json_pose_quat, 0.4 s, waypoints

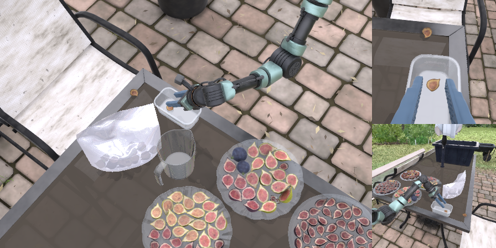R 531 -243 87, 0 -67 -74, -100 0 0, 33. Camera 1123 333 1442, -35 -32 -88, -60 80 -5
{"arm": {"position": [0.531, -0.243, 0.087], "rotation": [0.252, 0.661, -0.659, 0.255], "gripper": 0.033}}

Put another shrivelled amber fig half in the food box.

{"arm": {"position": [0.532, -0.293, 0.097], "rotation": [0.214, 0.721, -0.609, 0.251]}}
